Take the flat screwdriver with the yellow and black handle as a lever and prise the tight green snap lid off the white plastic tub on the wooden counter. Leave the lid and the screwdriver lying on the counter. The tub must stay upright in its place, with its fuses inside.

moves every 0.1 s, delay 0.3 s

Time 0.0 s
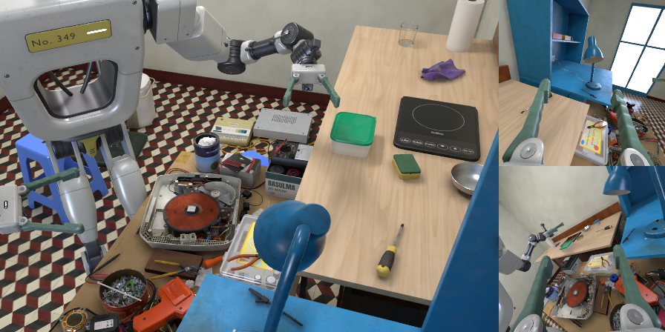C539 R403683450596507528523541412124e268692470 L541672534497507400400499503124e483692647

hold
R500503500 L500503500
R500509500e496503498 L500508500e500499507
R500515500501500501500e494509495 L500515500501500501500e500501511
R500520501e494516494 L500520500e500507511
R500521500e495520495 L500521500500500500500e499511509
R500526500e495521496 L500525500e498513508
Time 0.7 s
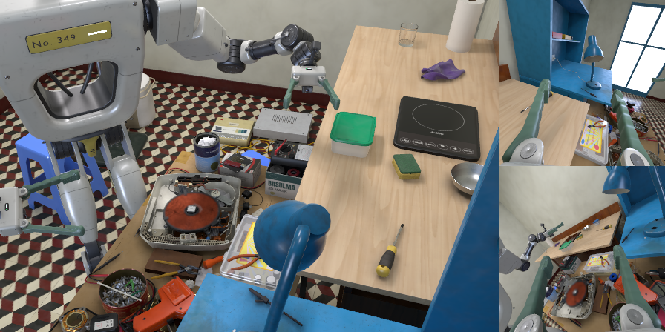C539 R403688450596508528522542412124e266694470 L541676534497508400400499503124e482692649

R500525500e495521497 L500526500e497514507
R500522500e496521497 L500523500e498515505
R500520500e497520497 L500520500e499516504
R500518500e497520497 L500518500e499516503
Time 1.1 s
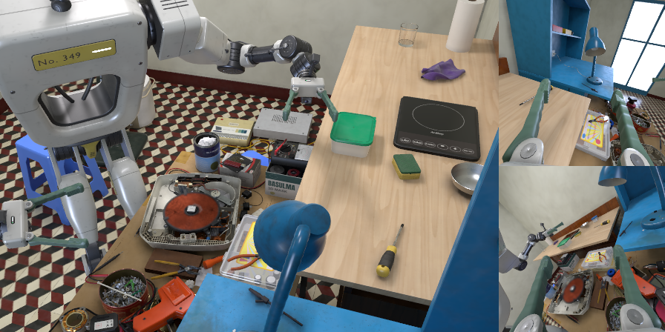C539 R403698450596508528522542412124e265703468 L541687534497508400400498503124e482697653

R500519500e498520497 L500519500e499515503
R500518500e498519497 L500518500e499515503
R500519500e498519498 L500519500e499515503
R500519500e498519498 L500519500e499515503
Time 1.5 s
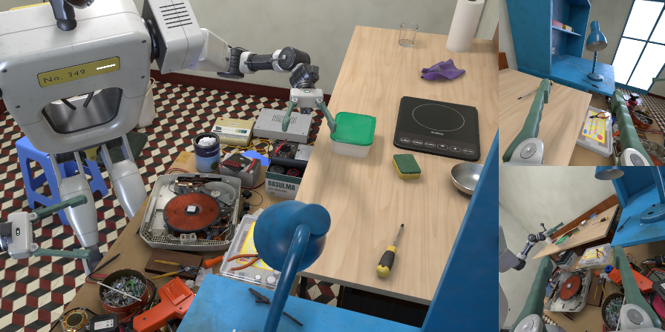C539 R403707450596508528522542412124e263711466 L541695534497508400400498503124e482703655

R500519500e498519498 L500519500e499515503
R500520500e498519498 L500520500e499515503
R500520500e498519498 L500520500e499515503
R500521500e498519498 L500520500e499515503
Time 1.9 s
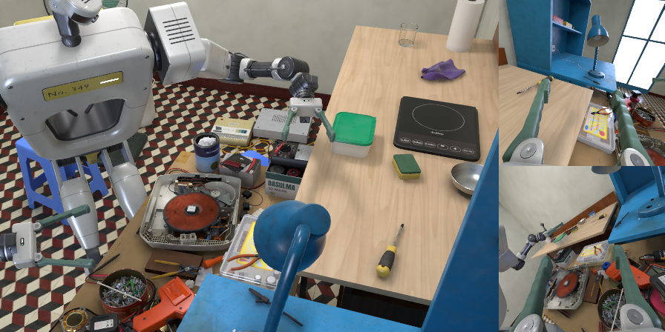C539 R403715450596508528522542412124e263719465 L541704534497508400400498503124e481710656

R500520500500500499500e498519498 L500521500e499515502
R500521500e499519499 L500521500499500500500e499515502
R500520499e499518498 L500520500e499514503
R500519499e498517497 L500520500e499513503
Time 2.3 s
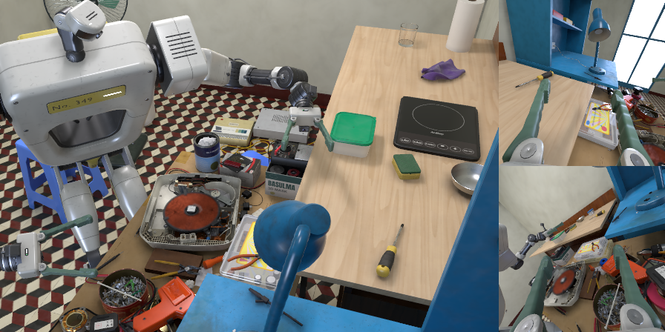C539 R403724450596507528523542412124e262727464 L541712534497508400400499503124e481716657

R500517500499500500500e498517497 L500517500500500499500e500512503
R500513500e498515497 L500512500e500510503
R500506500e499508497 L500507500e500504503
Re499501498 L500502500e500499502
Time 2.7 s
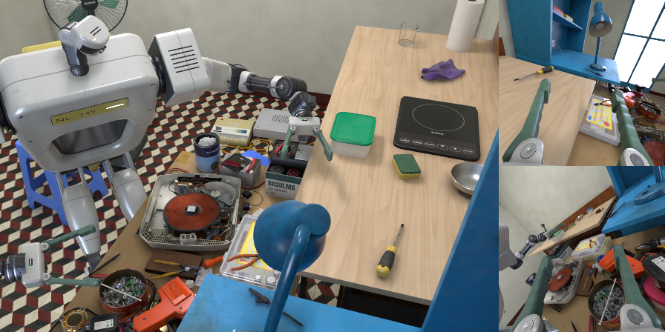C539 R403732450596507528523542412124e261735463 L541721534497507400400499503124e481722658

Le500498501
hold
hold
L508501491504501498460
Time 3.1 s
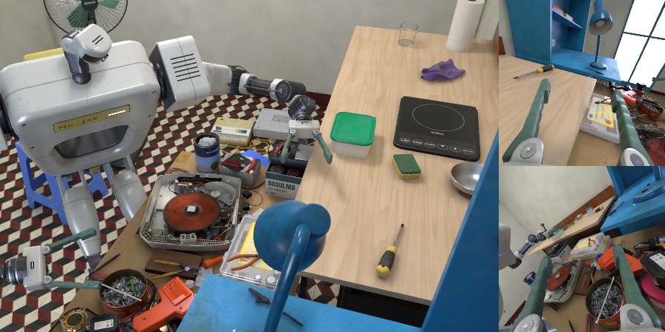C539 R403733450596507528523541412124e261737463 L541722534497507400400500503124e481722659

L517500481508503496460
L525500471512505495460
L529500467515506494500
L530499465516506493461
L530499466516505492500
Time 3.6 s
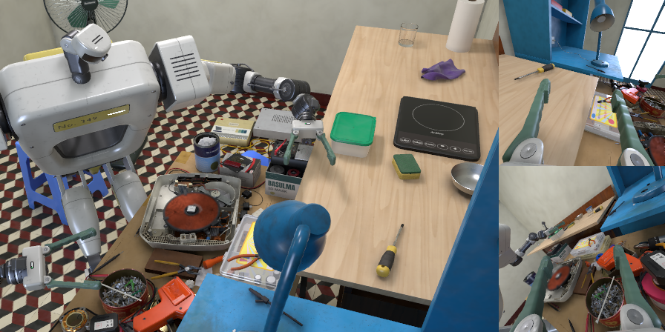C539 R403733450596507528523541412124e261737463 L545722529494515401400503506120e495715655

L530499466516505492500
L530499466515505492500e545458454
L528499467515505493500e539459450
L527498470514504493500
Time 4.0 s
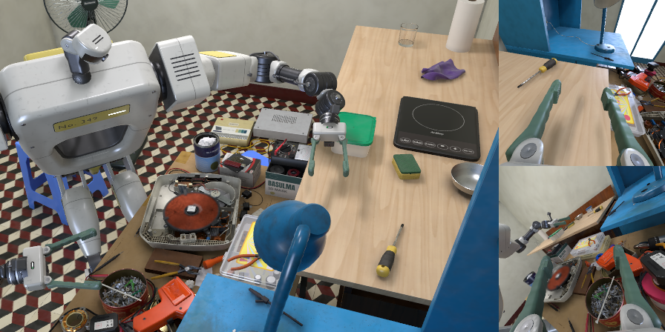C539 R403733450596507528523541412124e261737463 L558722515488537408402510517080e519695641

L526498473513504493500
L525499473513504494500
L526499472513504494500
L526500472513504493500
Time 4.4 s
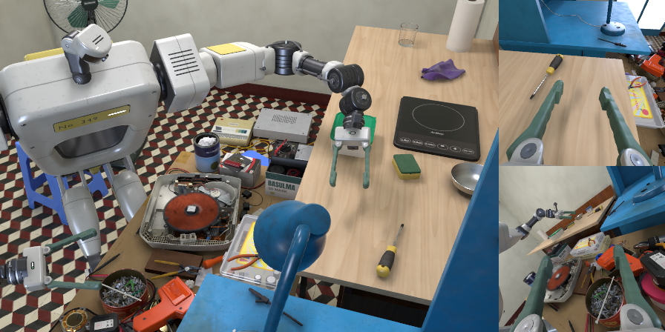C539 R403733450596507528523541412124e261737463 L570721501486557419405515527075e533674620

L525500472513504493500
R500500500 L524501471513504494500
L523505469512504494500
L521511468511504494500
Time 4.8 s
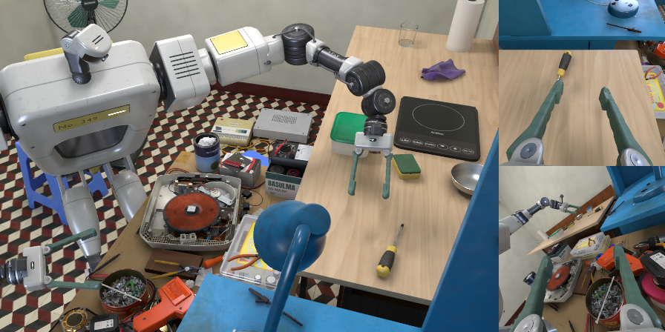C539 R403733450596507528523541412124e261737463 L581721490486572432409517537075e537654593

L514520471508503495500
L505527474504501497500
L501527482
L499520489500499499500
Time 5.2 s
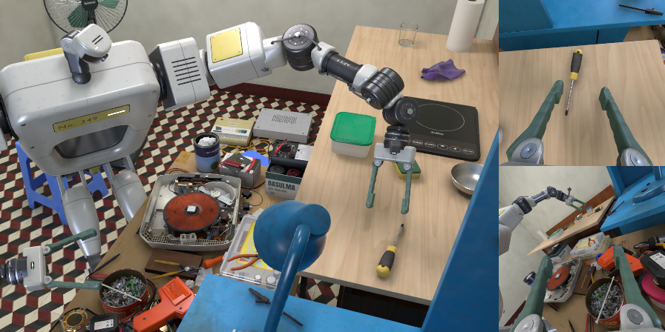C539 R403733450596507528523541412124e261737463 L590723477488584446413517546075e535650562

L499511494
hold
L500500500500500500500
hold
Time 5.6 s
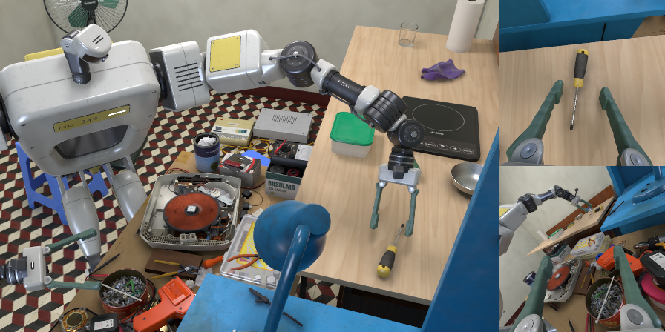C539 R403733450596507528523541412124e261737463 L591733469489585449413517547075e534655556

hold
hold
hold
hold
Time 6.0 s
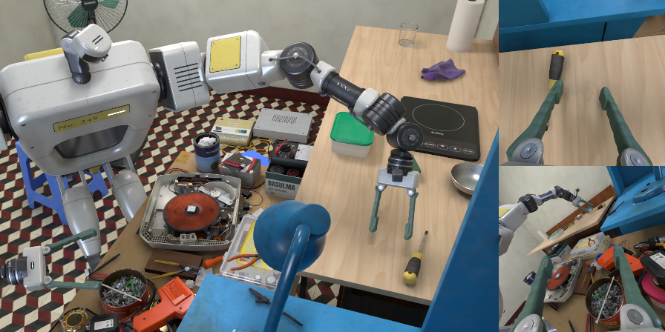C539 R403733450596507528523541412124e261737463 L590734469489585449413517547075e534655556

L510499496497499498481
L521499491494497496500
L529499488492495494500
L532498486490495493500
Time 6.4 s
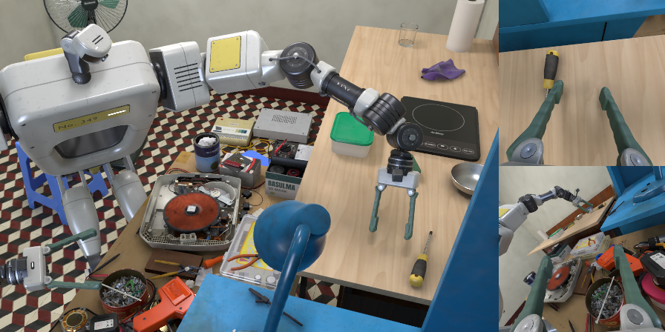C539 R403733450596507528523541412124e261737463 L591733469489585448413518547075e534656556

L530497487490495493500
L525498489492496494500
L517498492494497496500
L510500495
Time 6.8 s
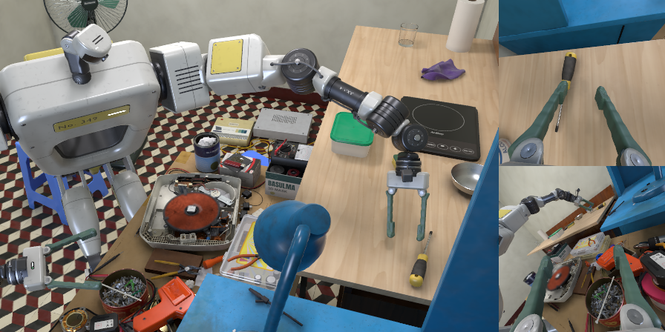C539 R403733450596507528523541412124e261737463 L603733464500579438413530539056e535662555

L505500498498499499500
hold
hold
hold
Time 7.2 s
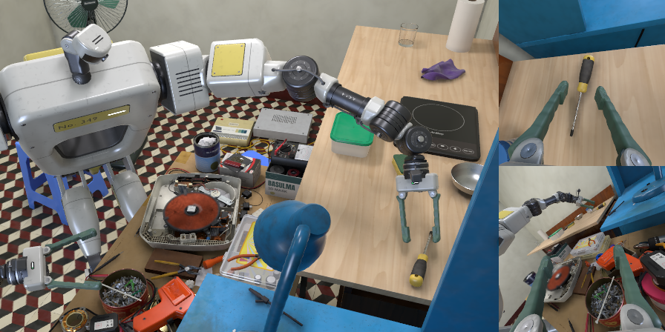C539 R403733450596507528523541412124e261737463 L609732461505574433413536534056e536665554

L501507497501501498486
L502514493501502497500
L502519491501503497500
L502518492501503497500
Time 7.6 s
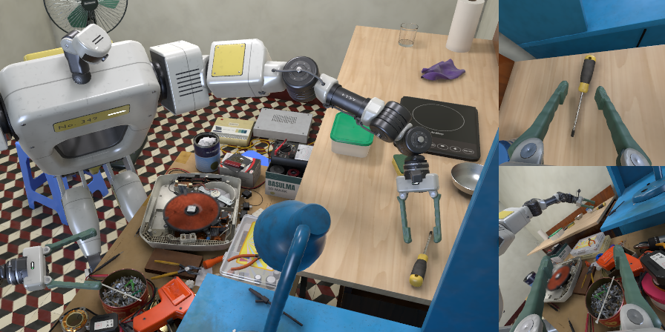C539 R403733450596507528523541412124e261737463 L610732461506574433413537533056e536666554

L502515492
L501512492
L501511492
L501509494
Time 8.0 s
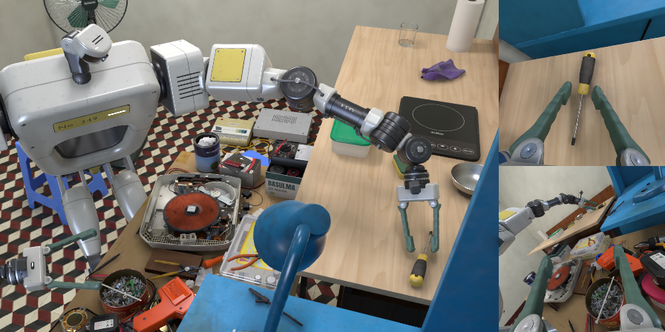C539 R403733450596507528523541412124e261737463 L610740457507575434416540537042e534672547

L501508495500500500460
L501508495500500500460
L501508495500500499460
hold
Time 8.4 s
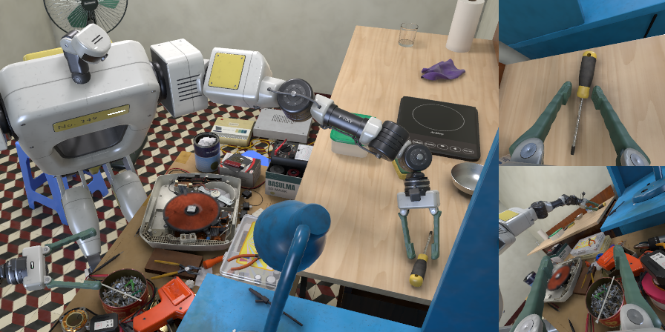C539 R402733450596507528523541412124e261737463 L611742456507575434416540537042e532677542

L501506497500500500467
hold
L501504498
hold
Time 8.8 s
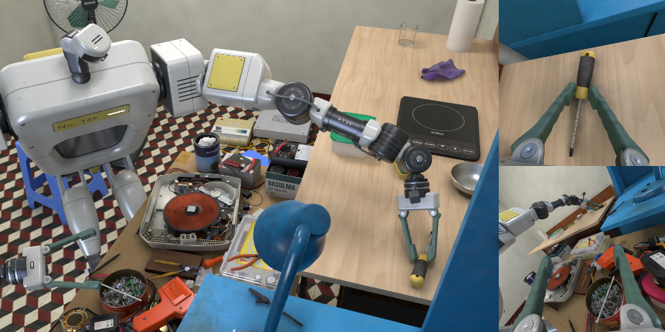C539 R403733450596507528523541412124e261737463 L610743455506575434417540538025e531678542

hold
hold
L497497503499499500500e508483517
L491490507e513471531
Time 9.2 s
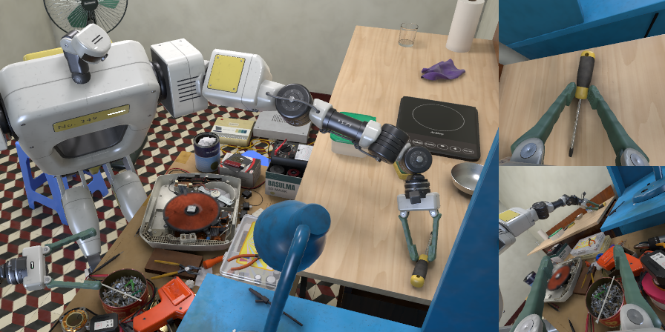C539 R403733450596507528523541412124e261737463 L610743455506575434417540538025e531678541

L486483512500501500500e512468538
L482478515
L478479515500502500500
L476482514499504499500
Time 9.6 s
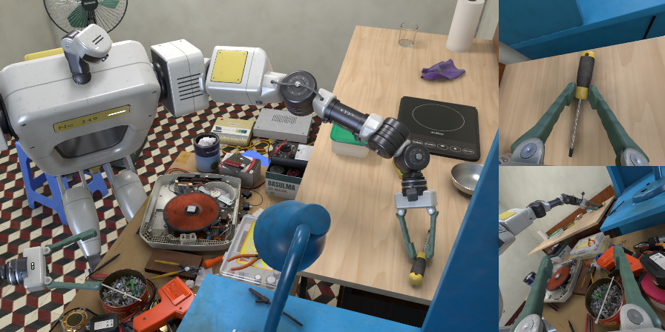C539 R403733450596507528523541412124e261737463 L608740457507574434416541537025e535669552

L472486516498506499500
L465487517496508499500
R504498502501500501460 L457488519495510498500
R514495507503499503460 L452488521495512498500
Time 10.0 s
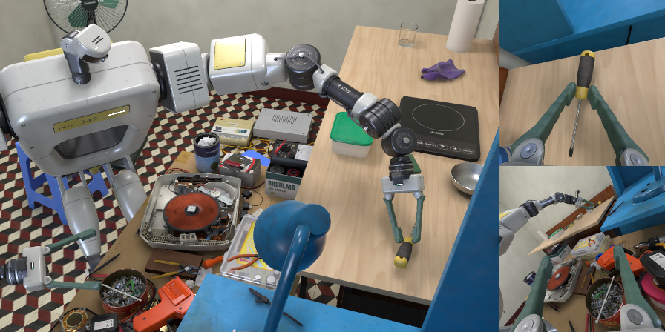C539 R403733450596507528523541412124e261737463 L597732463506574433419543540025e538660570

R526491512506498505460 L450488521495513498500
R538487517509497507467 L450489521495513497500e497512546
R544485521511496508500 L450490522495513497500e496519546
R547483522511496509500 L450489523494513498500e493518542
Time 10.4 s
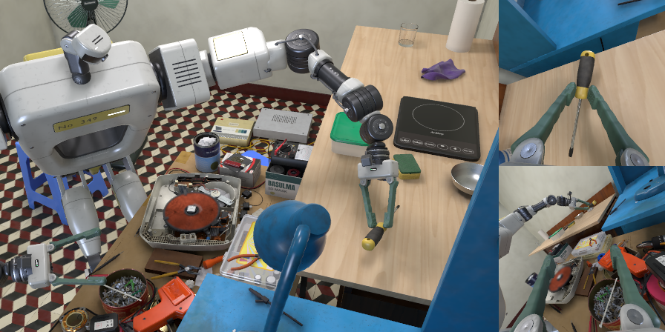C539 R409731452595509530522546414100e267739459 L578727472498568427428550548025e538659593

R548483522511497510500 L449488522494514498500e492519537
R548483523511497510500 L449488521495514497500
R548484523512496509500 L450489522495513497500
R548483523512496509500 L450488522495513498500
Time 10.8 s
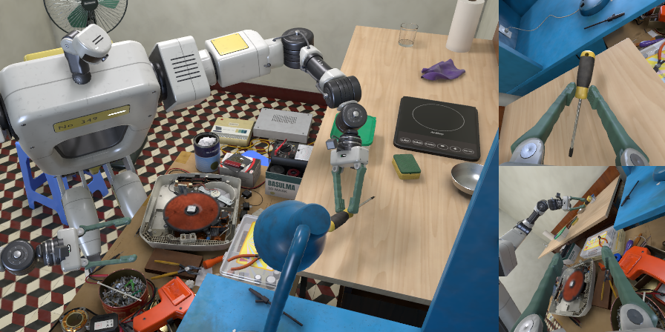C539 R428724462592516537520562424080e290742448 L556722481488562423440557556025e536667611

R547483523511496509500 L450488523495513498500
R547482522511496509500 L449488523495513497500
R547482522511497510500 L450489522495513497500
R548483523511497510500 L453489521495513498500e489520517
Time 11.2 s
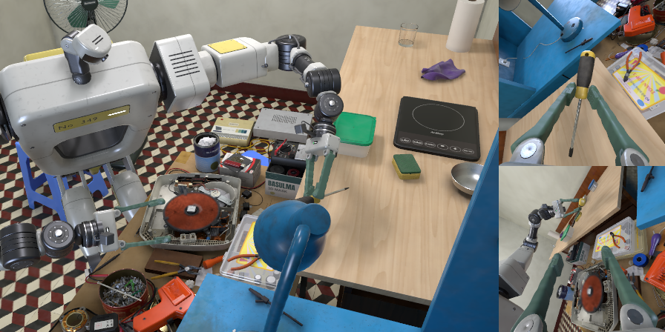C539 R449717472587520546515577438080e318738440 L535717490477557421454565561025e531678624

R548484523511497509500 L460491518496511499500e490515514
R548485523511497508500 L472494513497508499500e493508510
R544489523509497507500 L483496508498505499500e496504506
R538496522506498504500 L490498505499503500500e498503503
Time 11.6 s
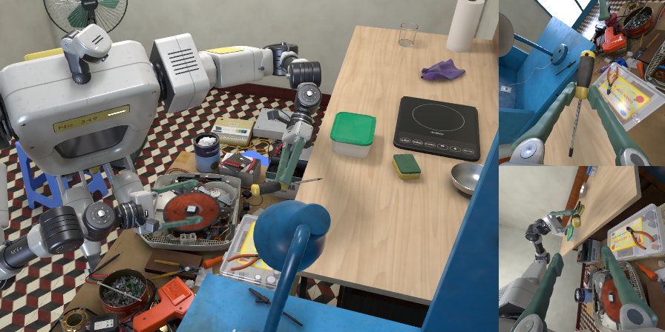C539 R469710481581524554507588452080e344729439 L515713499467553422467571562025e526688632

R531501520503500502500 L493498503499502500500e500503500
R525504517 L494498502499502500500
R522505516 L495498502
R521507515
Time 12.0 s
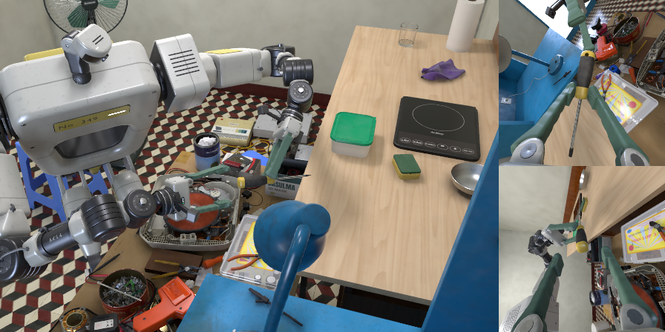C539 R486708491577524560501592461080e361723443 L510711502463552423471573562025e525690633

R520507514
R516505512 L500500500
R511503508
R505502504
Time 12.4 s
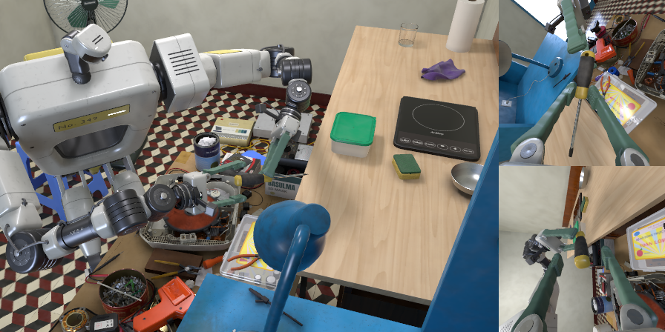C539 R495710498577524559501592461080e369723448 L509711502462551423472573562025e525690634

hold
hold
hold
R500499500500500500460
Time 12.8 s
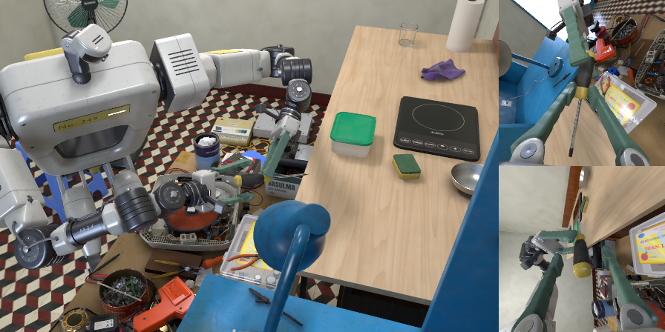C539 R498711500577524559501592461080e371723450 L509711502462551423472573562025e525690634

R500499500500500500460
R500500500500500500460
R500501500500500500460
R500500500500500500460
R500500500500500500460
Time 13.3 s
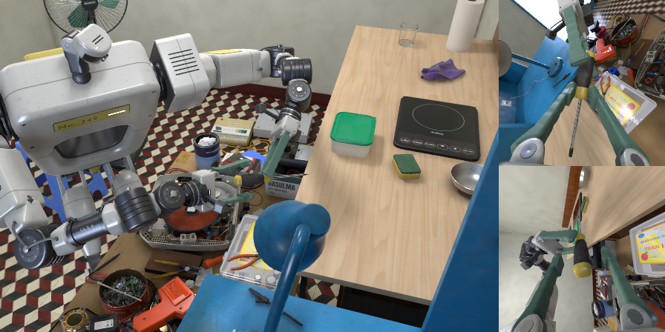C539 R498711500577524559501592461068e371723450 L509711502462551423472573562025e525690634

R500500500500500500460
hold
hold
hold
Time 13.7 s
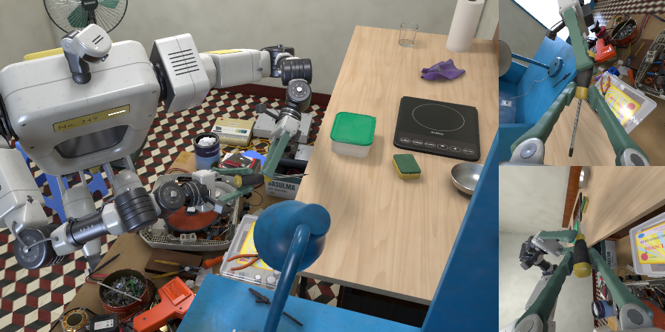C539 R498711500577524559501592461029e371723450 L509711502462551423472573562025e525690634

L500500500500500500525
hold
hold
hold
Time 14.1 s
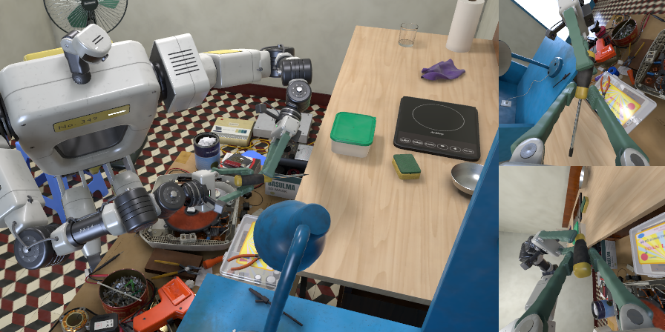C539 R498711500577524559501592461028e371723450 L509711502462551423472573563025e525690634

hold
hold
L503497506
L508491516
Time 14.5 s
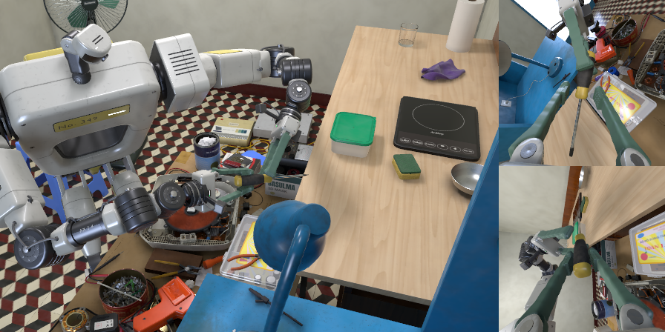C539 R498711500577524559501592461028e371723450 L509711502462551423472573563050e525690634

L514488527500498503500
L519491534500493507500
L521497538500490510500
L522501538500488512500
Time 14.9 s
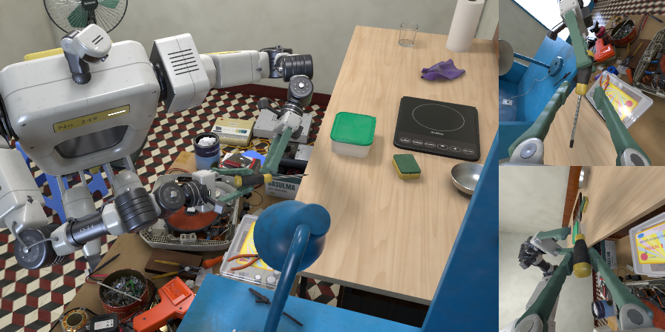C539 R498711500577524559501592461028e371723450 L512708508462551423470572562050e522694637

L522503538500488513500e471524522
L523503538500487514500e470512526
L522503538500487514500e470507526
L522503538500487513500e470501526
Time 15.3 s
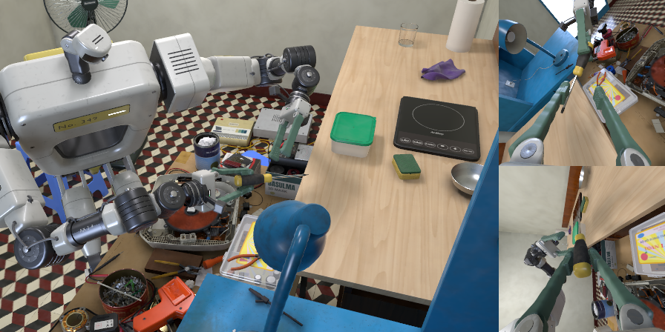C539 R498711500577524559501592461028e371722450 L521708524468544416449566555050e511707645

L523503538500488513500e471499523
L523504538500488513500e473496521
L523504537500487513500e474494520
L523504538500487513500e476495517
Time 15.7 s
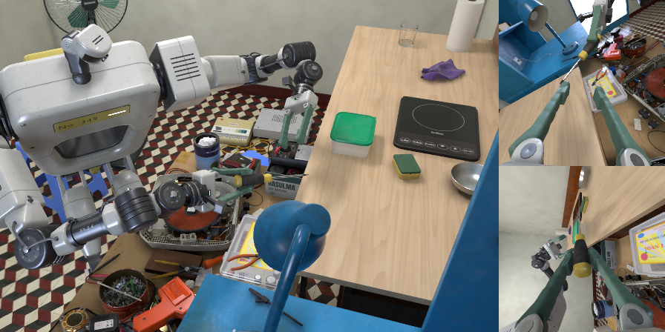C539 R498711500577524559501592461028e371723450 L530709541476538411427554543050e498708656

L522503538500487513500e479498513
L522503537500487513500e480490515
L523504537500487512500e481487515
L523504538500487512500
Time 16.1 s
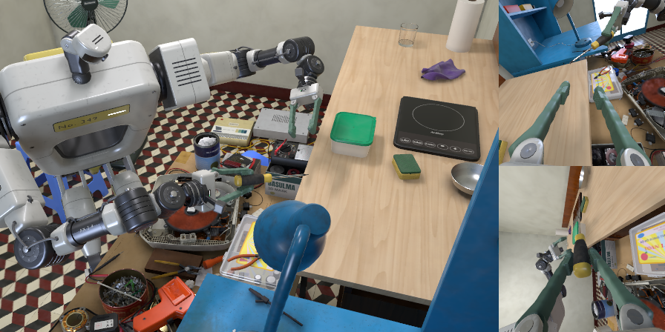C539 R498711500577524559501592461028e371722450 L540710557486534407412538527050e487707663

L523503538499487513500
L523504538500487513500
L523504539500487513500
L524504540500487513500e490482508
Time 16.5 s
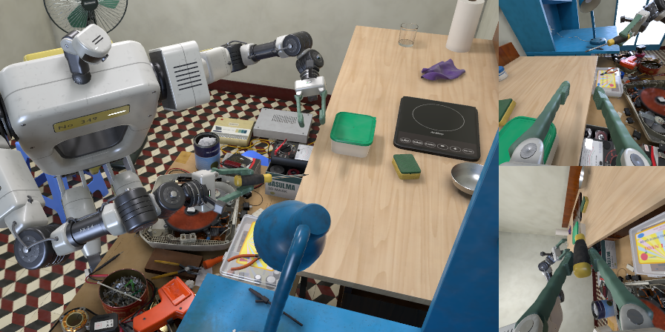C539 R498711500577524559501592461028e371723450 L550712573498532405403521509050e480703668

L525504541499487512500
L527505543499487511500
R500500500 L529506544498488508500
L531507543496490504500
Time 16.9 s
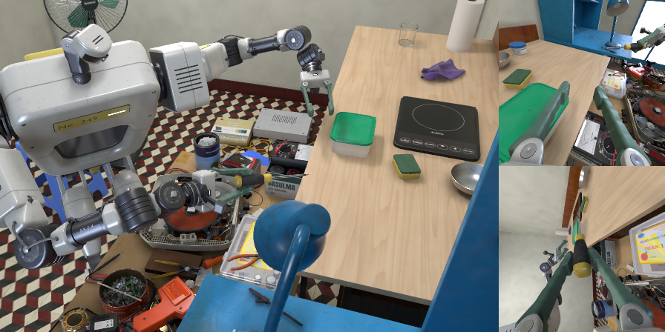C539 R498711500577524559501592461028e371722450 L560713590510532406401502490050e477697671

L531511541496493500500
L531517537498497497500
L529522530500500496500
L526526523503503497500
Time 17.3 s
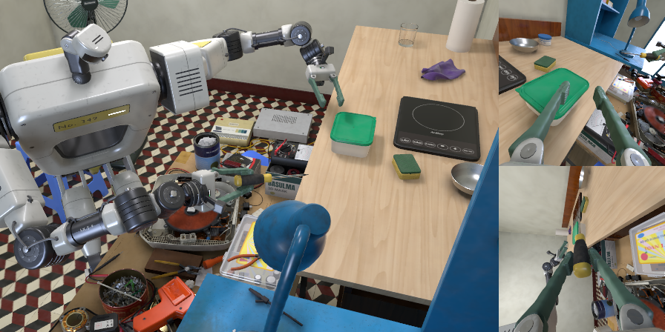C539 R498711500577524559501592461028e371723450 L572717609521528406403494476050e480691671

L524528519504505498500
L522529517505505499500e543486472
L518525514505505499500e533497476
L512518510503504499500e524505482
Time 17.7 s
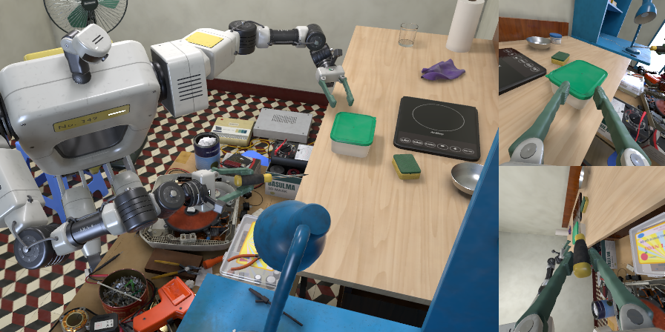C539 R498711500577524559501592461028e371723450 L584727621519529406402498480050e497679663

L507511505502502499500e514505486
hold
L501501500
hold
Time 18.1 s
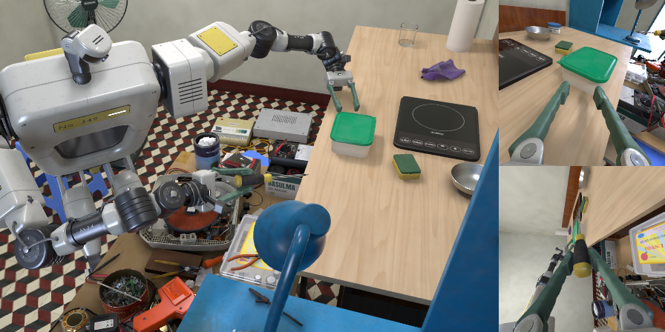C539 R498711500577524559501592461028e371722450 L589735625513533407401500486050e508680655

hold
L504504496499502500500
L509507492498503500500
L512508489497504500500
L511507490497504500500
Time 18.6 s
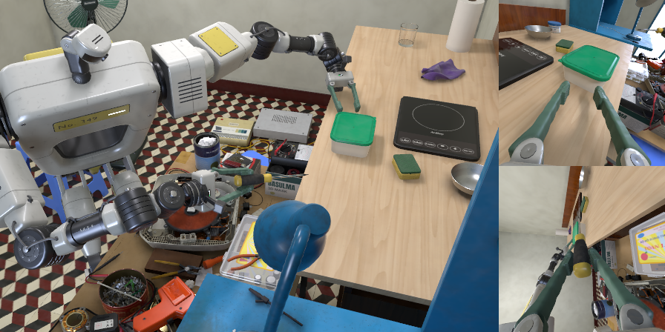C539 R498711500577524559501592461028e371722450 L590735625514533407401500486050e510681653

L508506492498504500500
L505505493499503500500
L505504493499502500500
L505504494498502500500
